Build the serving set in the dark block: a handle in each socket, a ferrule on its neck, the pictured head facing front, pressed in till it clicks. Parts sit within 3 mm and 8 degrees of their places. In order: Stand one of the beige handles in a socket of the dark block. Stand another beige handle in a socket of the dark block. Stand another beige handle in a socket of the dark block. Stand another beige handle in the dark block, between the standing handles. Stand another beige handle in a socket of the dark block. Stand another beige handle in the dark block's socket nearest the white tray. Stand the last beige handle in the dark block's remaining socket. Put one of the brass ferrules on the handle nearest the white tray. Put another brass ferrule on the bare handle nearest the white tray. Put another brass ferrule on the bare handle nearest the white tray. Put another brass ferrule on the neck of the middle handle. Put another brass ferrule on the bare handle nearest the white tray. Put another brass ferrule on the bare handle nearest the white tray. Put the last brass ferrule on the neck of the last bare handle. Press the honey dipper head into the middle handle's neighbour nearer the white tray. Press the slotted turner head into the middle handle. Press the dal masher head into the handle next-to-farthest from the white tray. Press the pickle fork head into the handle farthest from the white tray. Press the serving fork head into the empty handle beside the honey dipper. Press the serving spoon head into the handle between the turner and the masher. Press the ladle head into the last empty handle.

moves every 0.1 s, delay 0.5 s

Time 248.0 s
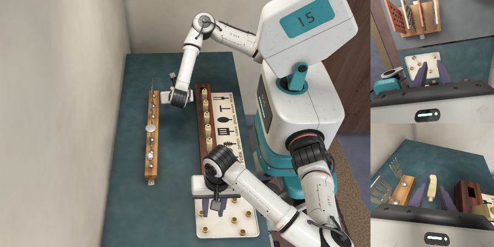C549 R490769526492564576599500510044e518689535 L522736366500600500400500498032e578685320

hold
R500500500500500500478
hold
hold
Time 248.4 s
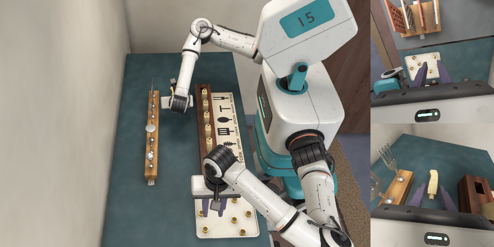C549 R491775526492564576600500510044e518692535 L522736366500600500400500498032e578685320

hold
hold
hold
R501498500499499500500
R504484500495495499490
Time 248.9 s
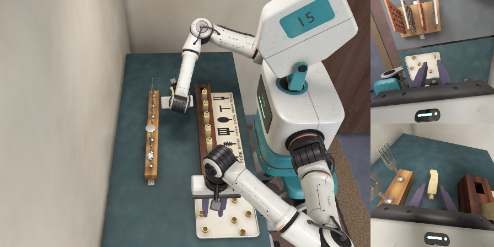C549 R491775526492564576600500510030e518692535 L522736366500600500400500498032e578685320

R509468501490489498500
R518457502483481495500
R526455503478475492500
R532457504476472488500
R534462505477471485500
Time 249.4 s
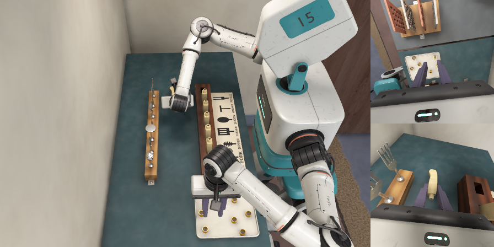C549 R491772526490567574599500513029e519689538 L522736366500600500400500498032e578685320

R532468506478470482500
R530473506480470479500
R527478506483470477500
R523481505485469475500
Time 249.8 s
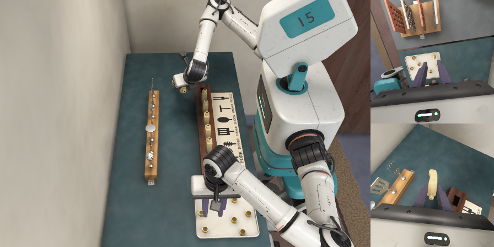C549 R502753527477587543588500547029e543679567 L522736366500600500400500498032e578685320

R520485503488469473500e493496496
R518489501491470473500e481489489
R516498497494471474500
R513507495497475477500
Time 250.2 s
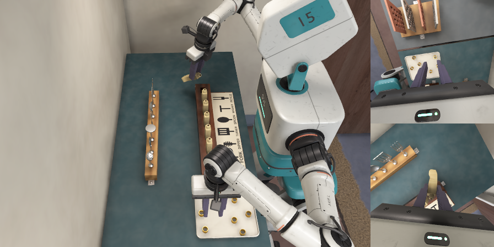C549 R515741529492600505558500581029e565689584 L522736366500600500400500497032e578685320

R506514496499482484500
R501516498500489491500
R500511500500495496500
hold
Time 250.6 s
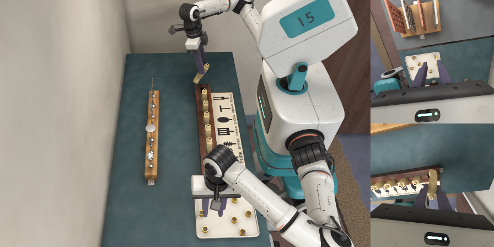C549 R523736529532594495516500599029e558686580 L522736366500600500400500498032e578685320

hold
hold
hold
hold
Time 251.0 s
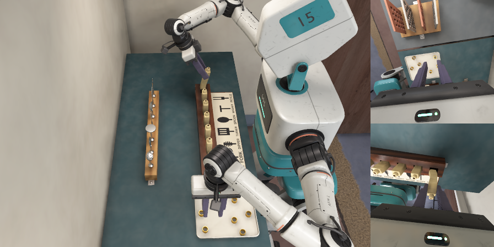C549 R525742528549587502497500600029e549687575 L522736366500600500400500498032e578685320

hold
R500503500502501500500
R501506501503502500500
R503507501
R503505500501500499500
R499504499500500495500
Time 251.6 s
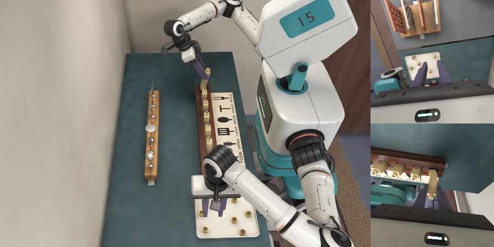C549 R525742528548588502497500600029e549687576 L522736366500600500400500498032e578685320

R494505499500500491500
R492508500501500489500
R492511500501500489500e480503484
R494515500500500492500e486505489
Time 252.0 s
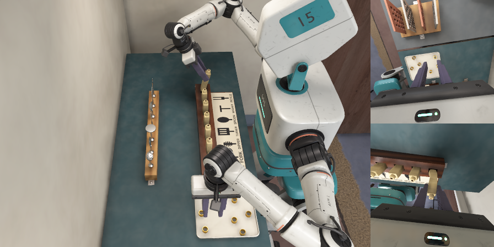C549 R526745528549587503499497600029e549688576 L522736366500600500400500498032e578685320

R497518500500500496500e492505494
R499518500e496506498
R500514500
R500508500
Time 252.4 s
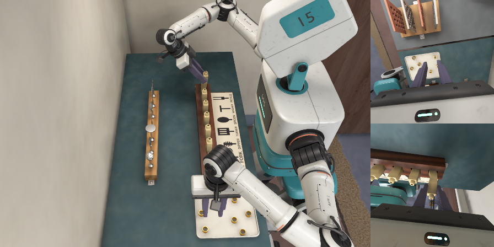C549 R522749528563577503498497600029e541689570 L522736366500600500400500498032e578685320

hold
hold
hold
R500500500500500500513
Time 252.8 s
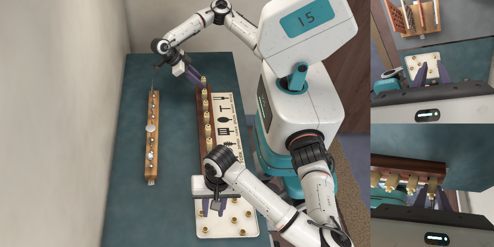C549 R522755528565576503498497600029e539692569 L522736366500600500400500498032e578685320

hold
hold
hold
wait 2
R500491500 L506505501502500500500
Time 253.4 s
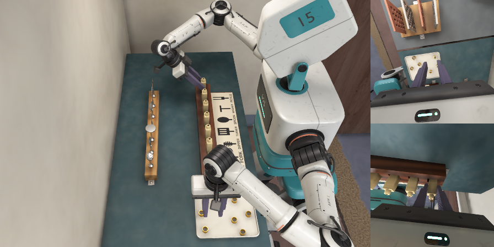C549 R522756528565576503498497600029e539692569 L522736366500600500400500498032e578685320

R500476500 L517515503505500500500
R491467499501506503500e505483499 L528525504508500501500
R475469497501518508500e507482500 L536531505512500501500
R463476496501527512500 L539535507515500500500e545567494
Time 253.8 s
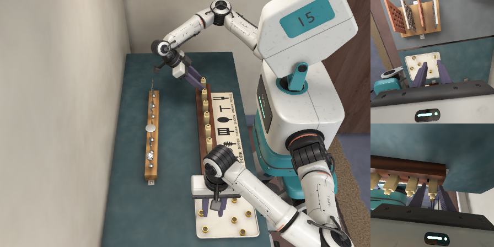C549 R522756528565576503498497600042e539692569 L522736366500600500400500498032e578685320

R459484497503532514500 L538538507516500500500e552566505
R460490497505534515500 L533539505514500500500e556552512
R462492497507535515500 L525537504512500500500e549534516
R463493497509535514500 L516532503508500500500e536517514
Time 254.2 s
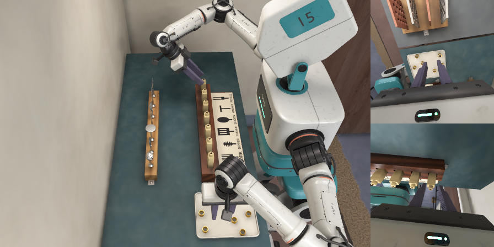C549 R517744528560580496511496599042e541686569 L533746367499599512400499498032e589702315

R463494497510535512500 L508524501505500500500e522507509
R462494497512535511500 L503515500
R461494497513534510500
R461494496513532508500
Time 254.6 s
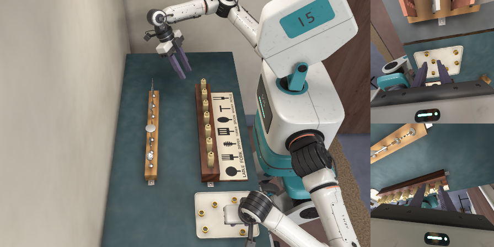C549 R499739527535591478558497581042e545683571 L547762370499594533400500497032e612725319

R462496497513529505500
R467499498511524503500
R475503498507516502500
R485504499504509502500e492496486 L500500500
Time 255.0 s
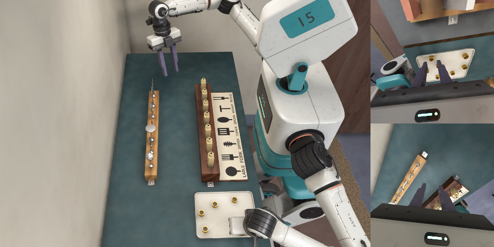C549 R483736526509598484591498541042e545677568 L549769370499593537400500497032e618727321

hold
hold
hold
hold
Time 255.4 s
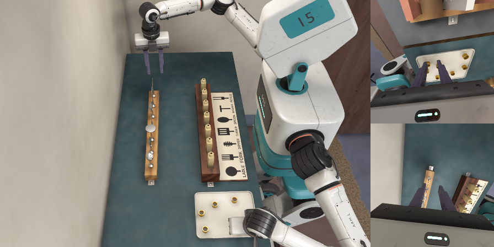C549 R468735525501600499600499504042e536673557 L549769370499593537400500497032e618727321

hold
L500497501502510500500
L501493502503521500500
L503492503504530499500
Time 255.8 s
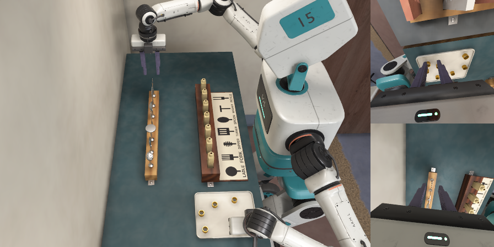C549 R467736525500600500600500503042e536672555 L549769370499593537400500497032e618727321

L506493505504535498500
L506496506505537498500
L506498506505538498500
L507499507504538497500
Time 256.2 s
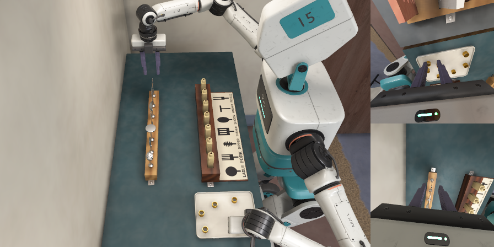C549 R467735525500600500600500503042e536672555 L549768370505592539401500513032e614725320

L507500507503537496500
L505503505503533497500
L504505504502527497500
L503507502501519498500
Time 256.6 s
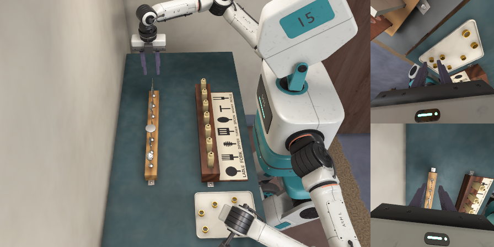C549 R467735525500600500600500503042e536672555 L552766373532588534427500568032e599713315

L501507501501511499500
L500505500501505500500
hold
hold
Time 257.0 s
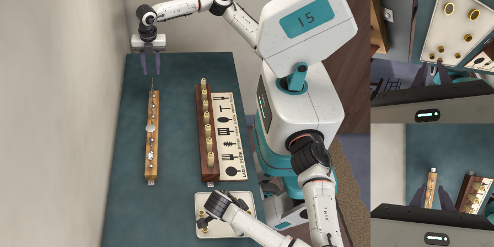C549 R467736525500600500600500503042e536672555 L554767375548585520462500592032e581703316

hold
hold
L499506500
L499512500499499500500
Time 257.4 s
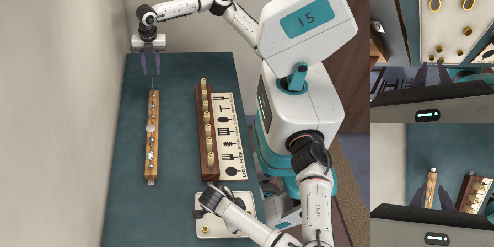C549 R467735525500600500600500503042e536672555 L554769375551585515472500596032e577702317

L500513500
L501510500e499498500
L500505500
hold
hold
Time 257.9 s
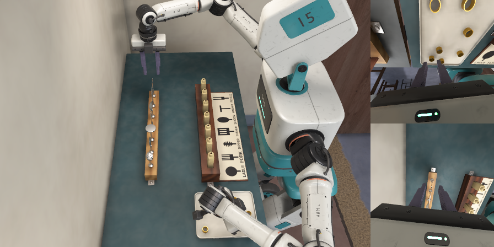C549 R467736525500600500600500503042e536672555 L554771375551585515471500596032e577702317

hold
L500500500500500500481
hold
hold
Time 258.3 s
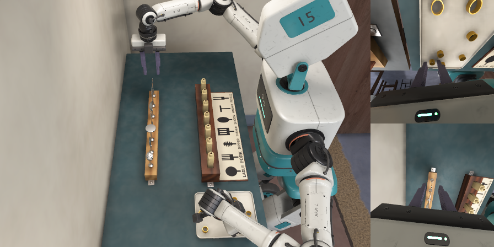C549 R467736525500600500600500503042e536672555 L554774375551585515471500596032e576701317

hold
L499498501
L496488506
L491476513500498500493
L483472525500496500504
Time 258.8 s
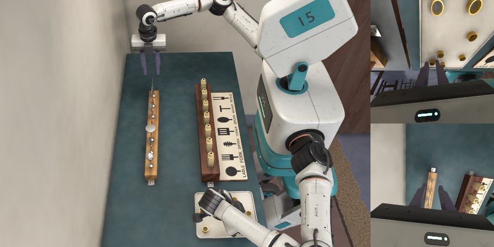C549 R467736525500600500600500503042e536672555 L554774375551585515471500596018e576701317

L476472536500495500500
L472473542500494500500e461474519
L472474544501493500500e464474522
L472476543501492500500e467477524
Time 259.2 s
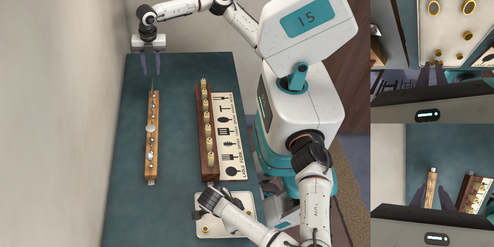C549 R467735525500600500600500503042e536672555 L551767379550585516469501595018e574699318

L471477543501492500500
L470476544501493500500
L471478543501493500500
L474481539501494500500e476486528
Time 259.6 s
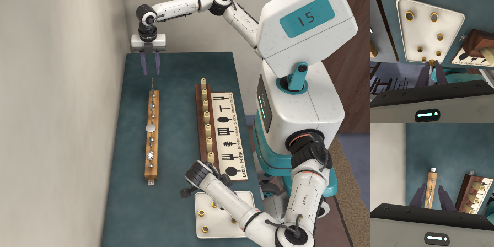C549 R467736525500600500600500503042e536672555 L541757395549585519462501593018e557689326

L477485534501495501500
L482491526501497501500
L488498517501498500500
L494500508
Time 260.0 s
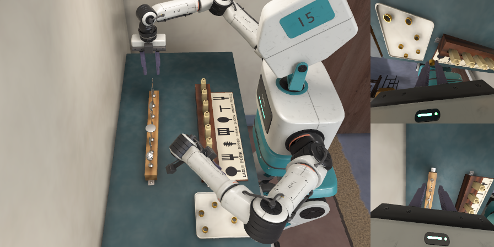C549 R467735525500600500600500503042e536672555 L529747414547585524453501588018e544681339

hold
L500500500
hold
hold
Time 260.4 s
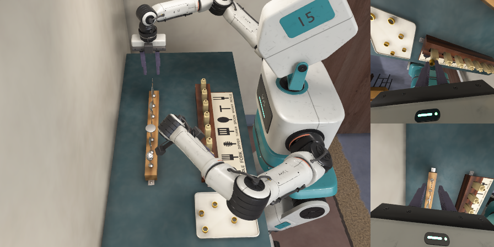C549 R467736525500600500600500503042e536672555 L522743426546585527448500586018e537678349

hold
hold
L504500502
L507501505499500500500
L509501506
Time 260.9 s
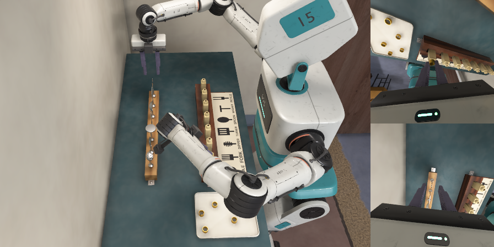C549 R467736525500600500600500503042e536672555 L521743427545585528448500585018e536679349

L508501506499500501500
L506502504
L504503502
L502504501
L501505500
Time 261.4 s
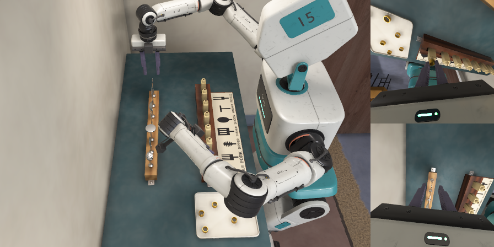C549 R467736525500600500600500503042e536672555 L524743429545585527448501585018e536678349

L500507500
L500507500
L500506500e500499501
L500505500
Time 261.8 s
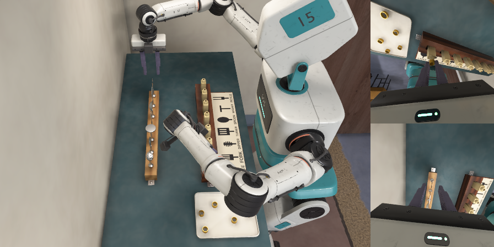C549 R467736525500600500600500503042e536672555 L526744430545585527448501585018e536678349

hold
hold
hold
L500500500500500500514
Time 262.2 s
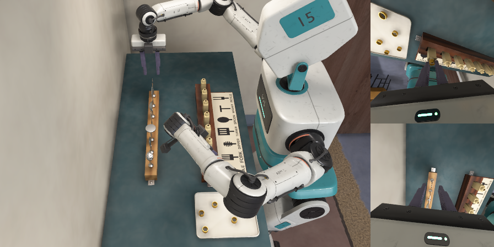C549 R467736525500600500600500503042e536672555 L526747430545585527448501585018e536679349

hold
hold
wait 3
L499495497500501500500
L498486491500502500500
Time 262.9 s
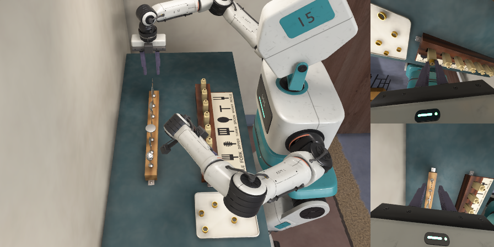C549 R467735525500600500600500503042e536672555 L526748430545585527448501585030e536679349

L496489477499505502500
L493504460498511503500
L491517449498515504500e509508485
L490522447498518505500e509509485
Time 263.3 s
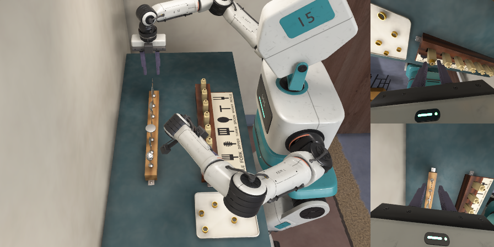C549 R467736525500600500600500503042e536672555 L525746429545585526449501586032e536678349

L490524448498519506500e509511486
L490528449498519506500e509513486
L491530455498517505500e508513487
L493531465499514504500e506512490
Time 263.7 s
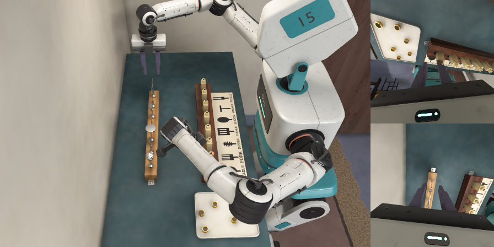C549 R467736525500600500600500503042e536672555 L522747414545588519461500592032e540680344

L496529477499510504500
L498523488499505503500
L499514496499502501500
L500506499
